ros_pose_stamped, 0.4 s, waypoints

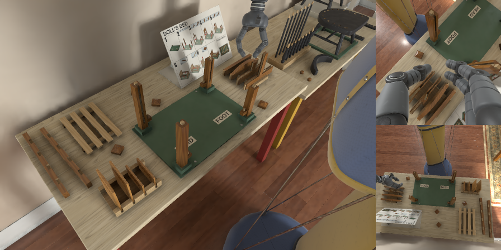R 477 -517 1002, -12 41 -91, 96 26 -1, 31, tips 0 -28 177, 15 26 178, -15 26 178. Base. Camera 317 528 1694, 26 -59 -77, -91 -42 2
pose: {position: {x: 0.4770, y: -0.5170, z: 1.0021}, orientation: {x: -0.592, y: -0.776, z: -0.129, w: 0.174}}
gripper: {position: 0.0312}
thumb: {thumb_x: 0.0000, thumb_y: -0.0277, thumb_z: 0.1770}
index: {index_x: 0.0152, index_y: 0.0260, index_z: 0.1780}
middle: {middle_x: -0.0152, middle_y: 0.0260, middle_z: 0.1781}
base: {forward: 0.0000, left: 0.0000, turn_left: 0.000}

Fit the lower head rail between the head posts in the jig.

pose: {position: {x: 0.4330, y: -0.6073, z: 0.9885}, orientation: {x: -0.718, y: -0.624, z: -0.229, w: 0.204}}
gripper: {position: 0.0313}
thumb: {thumb_x: 0.0000, thumb_y: -0.0280, thumb_z: 0.1770}
index: {index_x: 0.0152, index_y: 0.0257, index_z: 0.1784}
middle: {middle_x: -0.0152, middle_y: 0.0264, middle_z: 0.1782}
